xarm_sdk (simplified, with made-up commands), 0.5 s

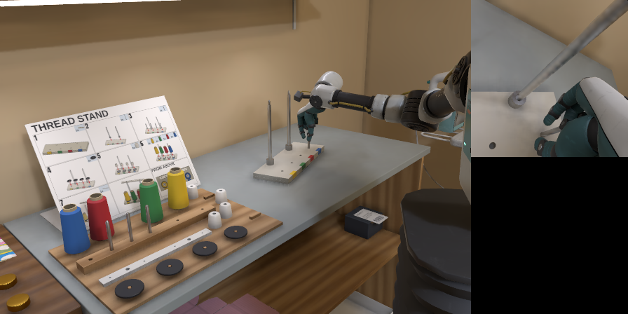R 430 -727 73, 0 0 -100, 64 -77 1, 8, tips 15 30 125, 15 63 125, 7 44 74, -10 40 66, -22 39 59. Base. Camera 250 715 523, 28 -90 -34, -96 -28 -5
arm.set_servo_cartesian([430.2, -726.9, 73.0, 179.6, 0.0, 39.7])
arm.set_gripper_position(75)
arm.move_thumb(15.1, 29.9, 124.6)
arm.move_index(15.4, 63.0, 125.3)
arm.move_middle(6.6, 43.6, 74.0)
arm.move_ring(-9.7, 39.8, 65.6)
arm.move_little(-21.6, 38.9, 59.1)
base.move(0.0, 0.0, 0.0)

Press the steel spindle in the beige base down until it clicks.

arm.set_servo_cartesian([428.4, -725.4, 60.0, 179.9, -0.1, 39.7])
arm.set_gripper_position(70)
arm.move_thumb(15.1, 30.0, 124.6)
arm.move_index(15.3, 62.7, 125.3)
arm.move_middle(5.6, 43.6, 74.7)
arm.move_ring(-9.7, 40.8, 66.1)
arm.move_little(-21.4, 38.9, 59.1)
